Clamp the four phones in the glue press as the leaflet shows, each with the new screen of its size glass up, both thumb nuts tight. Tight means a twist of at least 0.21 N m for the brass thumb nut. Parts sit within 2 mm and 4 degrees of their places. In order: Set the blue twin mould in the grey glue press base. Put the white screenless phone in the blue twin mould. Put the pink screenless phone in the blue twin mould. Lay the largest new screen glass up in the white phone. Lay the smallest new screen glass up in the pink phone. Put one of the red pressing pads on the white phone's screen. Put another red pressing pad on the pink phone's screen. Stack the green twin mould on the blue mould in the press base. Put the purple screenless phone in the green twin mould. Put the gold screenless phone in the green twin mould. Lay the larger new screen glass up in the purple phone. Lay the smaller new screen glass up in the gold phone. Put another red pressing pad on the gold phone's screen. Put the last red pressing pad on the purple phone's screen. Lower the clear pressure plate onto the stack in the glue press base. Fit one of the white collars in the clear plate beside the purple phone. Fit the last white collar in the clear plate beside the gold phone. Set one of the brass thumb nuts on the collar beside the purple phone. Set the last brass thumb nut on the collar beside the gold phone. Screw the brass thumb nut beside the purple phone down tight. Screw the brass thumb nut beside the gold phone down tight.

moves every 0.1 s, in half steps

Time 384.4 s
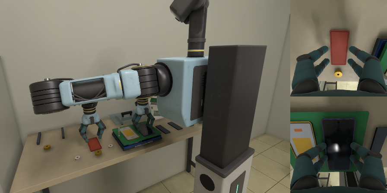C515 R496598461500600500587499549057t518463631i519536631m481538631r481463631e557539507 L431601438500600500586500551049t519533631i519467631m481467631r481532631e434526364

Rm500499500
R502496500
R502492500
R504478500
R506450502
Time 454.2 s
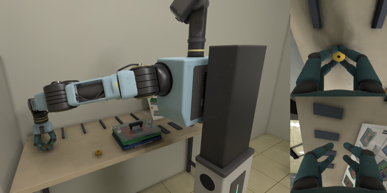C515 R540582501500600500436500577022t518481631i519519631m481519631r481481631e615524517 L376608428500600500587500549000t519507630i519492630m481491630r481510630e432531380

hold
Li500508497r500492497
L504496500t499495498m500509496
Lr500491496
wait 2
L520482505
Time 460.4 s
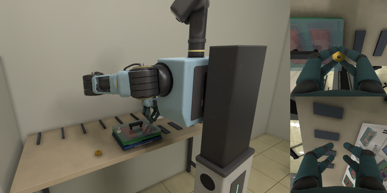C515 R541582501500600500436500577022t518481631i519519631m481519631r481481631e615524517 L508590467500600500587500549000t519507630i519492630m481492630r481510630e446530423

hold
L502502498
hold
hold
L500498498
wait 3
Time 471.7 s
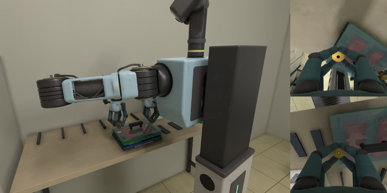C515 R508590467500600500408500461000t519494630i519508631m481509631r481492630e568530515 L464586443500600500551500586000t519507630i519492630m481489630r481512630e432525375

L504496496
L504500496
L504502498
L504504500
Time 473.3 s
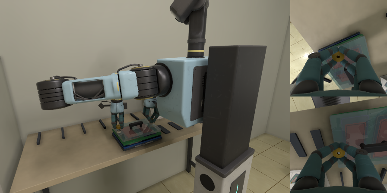C515 R508590467500600500408500461000t519494630i519508631m481509631r481492630e568530515 L465588443500600500492500600000t519507630i519492630m481489631r481512630e432527374

L502502500500368500500
L504502500500368500500i501505498m501512495r501488495
L504502500500368500500
L504500500500368500500
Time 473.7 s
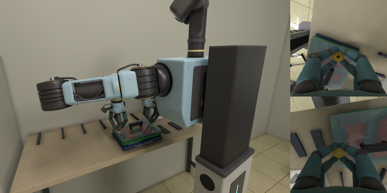C515 R508590467500600500408500461000t519494630i519508631m481509631r481492630e568530515 L465589443500600501417500556000t519507630i519492630m481489631r481512630e432527374

L504500500498368500500e498500502
L504500500500368500500
L504500500500368500500
L504502500500368500500
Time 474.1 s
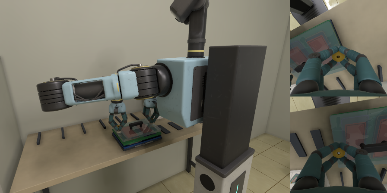C515 R508590467500600500408500461000t519494630i519508631m481509631r481492630e568530515 L465589443500600500402500480000t519507630i519492630m481489631r481512630e432528374

L504502500500376500500
L502504500500412500500
L502506500
L502506500
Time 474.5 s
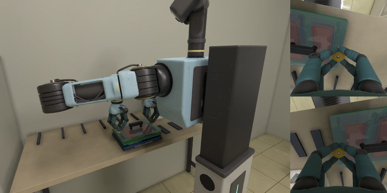C515 R508590467500600500408500461000t519494630i519508631m481509631r481492630e568530515 L465590442500600500423500436000t519507630i519492630m481489631r481512630e432529374

L502504502
hold
hold
R502500500500546500500 L502502502500546500500
R502500500500590500500 L502502502500592500500e500496504
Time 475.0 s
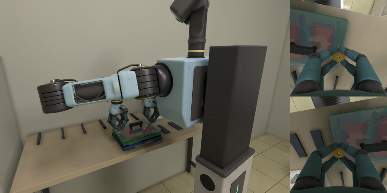C515 R508590467500600500406500466000t519494630i519508631m481509631r481492630e568530515 L465590442500600500420500441000t519507630i519492630m481490630r481511630e432529374

R502500500498624500500 L502502500500626500500
R504500500498632500500 L502502500500636500500t500494497i500509496r500491496
R504500500500634500500 L502502500500638500500
R504500500500634500500 L502502500500638500500e498492502
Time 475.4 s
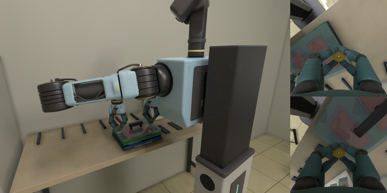C515 R508590467500600500409500541000t520494630i519508632m481509631r481492630e568533514 L465590443500600500401500513000t520506630i519492630m481493629r481509630e432529374

R504500500500632500500 L502500500500638502500
R504500500500632502500 L502500500500640502500
R504500500500634502500 L502500500500640500500
R504500500500634500500 L502500500500638500500
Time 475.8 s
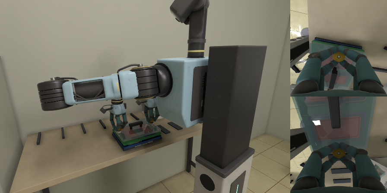C515 R508591467500600500466500594000t520494630i519508632m481508631r481492630e569536514 L465590443500600500443500582000t520506629i519492630m481493629r481509629e432528375

R504500500500634500500 L502500500500636500500
R504500500500634500500 L502500500500636500500e498490500
R504500500500634500500 L502500500500636500500
R504500500500634500500 L502500500500636500500
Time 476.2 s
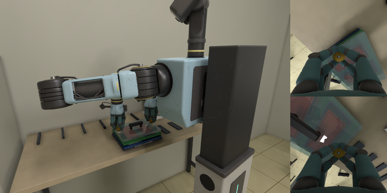C515 R508591467500600500545500589000t520494630i519508631m481508631r481492631e569539513 L465590442500600499521501598000t520506629i519492630m481493629r481509629e432527375

R504500500500634500500 L502500500500636500500
R504500500500634500500 L502500500500636500500
R504500500500634502500 L502500500500636500500
R504500500500632500500 L502500500500636500500e498492498
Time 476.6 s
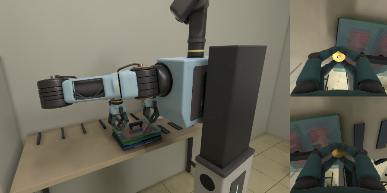C515 R508591467500600500596500529000t520494631i519507631m481508631r481492631e570543512 L465590442499600500586501551000t520506629i519492630m481493629r481509629e432526375

R502500500500632500500 L504500500500636498500
R502500500500634500500e500506498 L504500500500636498500
R504500500500634500500 L504500500500638500500
R504500500500634500500 L504500500500638500500
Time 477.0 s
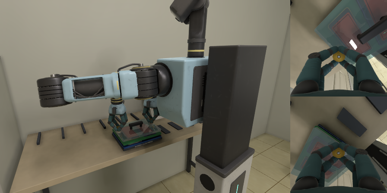C515 R508591467500600500588500452000t520494631i519507631m481508631r481492631e570546511 L465590443500600500596500472000t520506629i519492630m481493629r481509629e432525375

R504500500500634500500e498496500 L504500500500636500500
R504500500500634500500 L504500500498636500500
R504500500500634500500 L504500498500636500500
R504500500500634500500e500496502 L502500498500636500500i500508497r500492497
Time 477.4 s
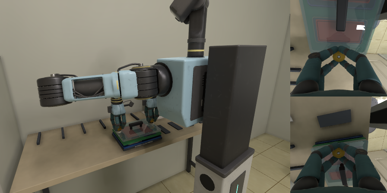C515 R508591467500600500526500403000t520494631i519507631m481508631r481492631e570546510 L465591443500600500544500410000t520506629i519492630m481493629r481509629e431525375

R504498500500634500500 L502500498500636500500t499500499i500504498m500503498r500496498
R504498500500626500500e500494504 L502500498500628502500t499508501i500495500m500494501r500504501e498490506
R504498500500588500500e498464514 L502500498500590502500t499513502i500490501m500489502r500509502
Re491418526 Lt499513502i500489502m500488502r500510502
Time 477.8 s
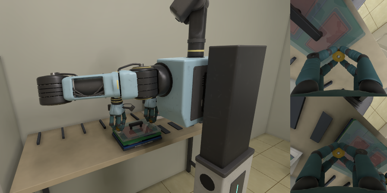C515 R508591467500600500459500409000t520494631i519508631m481508631r481492631e569545511 L465591443500600500477500403003t520509630i519490630m481491629r481511630e431524375

Re485382528 L502498500500516500500t499510501i500490501m500488501r500509501
R504498500498502500500e483370520 Lt499504500i500495500r500504500
R504498498e480362505 Lt499500500i500499500m500498500e500500502
Re476360491 Lt500499500m500501500
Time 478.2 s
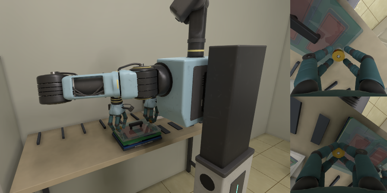C515 R508591467500600500449500414000t520494631i519507631m481508631r481492631e566524515 L465591443500600500465500406025t518521631i519480631m481479631r481520631e431523375

Re473362475
Re473364461
Re469372445 Lm500501500
Re468380433
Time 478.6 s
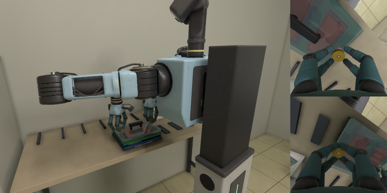C515 R508591467500600500449500414000t520494631i519507631m481508631r481492631e561500509 L465591443500600500465500406023t519520631i519480631m481480631r481519631e431523375

R506500498e468390421
Re468402411
Re468414405
Re469430401 L504498500
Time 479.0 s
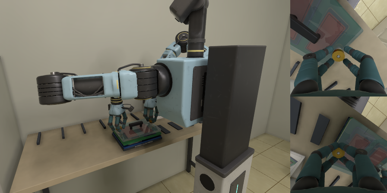C515 R508591467500600500449500414000t520494631i519507631m481508631r481492631e556482494 L464591443500600500465500406023t519520631i519480631m481481631r481519631e431523375

R506500498500504500500e473444403
R506500498500536500500t499504498i500492496m500492496r500507497e476460415
R506500498500576500500t499495500i500502498m500502499r500498499
R506500498500578500500t499488501i500510500m500510500r500490501
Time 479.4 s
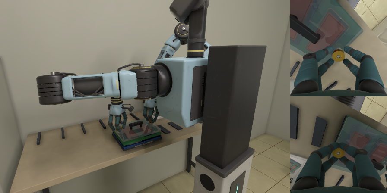C515 R508591467500600500434500425000t519493630i519508631m481509631r481491631e552473479 L465591443500600500465500406023t519520631i519480631m481481631r481519631e431523375

Rt499488501i500512500m500511500r500489501
R504500498500518500500t499489500i500512500m500511500r500488501
Rt500496500m500508500r500492500
Ri500502500m500503500r500498500
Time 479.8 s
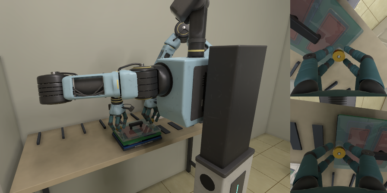C515 R508591467500600500419500441024t518480631i519520631m481520631r481480631e551472476 L465591443500600500465500406023t519520631i519480631m481481631r481519631e431523375

R502498498t500501500i500499500m500499500
Rm500498500
Rr500501500
R504502500
R502504500500484500500 L502500498500482500500
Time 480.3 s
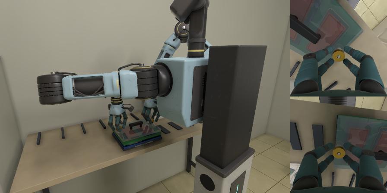C515 R508591467500600500419500441023t518481631i519520631m481519631r481480631e551472476 L465591443500600500465500406023t519520631i519480631m481481631r481519631e431523375

R502504500500444500500 L502500500500440500500
R502500498500404500500 L502500500500398500500
R504500498500378500500 L504498500500374500500
R502498500500370500500 L504498500500366500500
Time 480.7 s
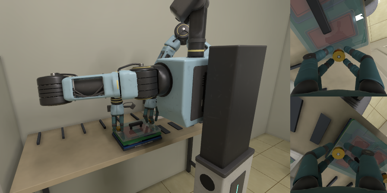C515 R508591467500600500463500407023t518481631i519519631m481519631r481480631e552474481 L465591443500600500523500403023t519520631i519480631m481481631r481519631e431524375

R502500500500370500500 L504500498500364500500
R502498500500370500500 L502500498500362500500
R502500500500370500500 L502500498500362500500e500502500
R502500500500370502500 L502498500500362500500
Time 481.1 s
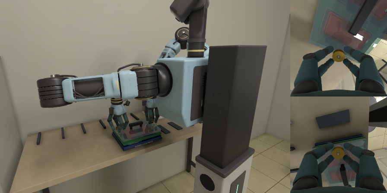C515 R508591467501600500540499409022t518481631i519519631m481519631r481480631e554479490 L465591443500600500587500451023t519520631i519480631m481481631r481519631e432525375

R502500500500370502500 L502498500500362500500
R504500500500370502500 L502498500500364500500
R502498498502370500500 L502498500500364500500
R502500498502370500500 L504498500500364500500e500498504
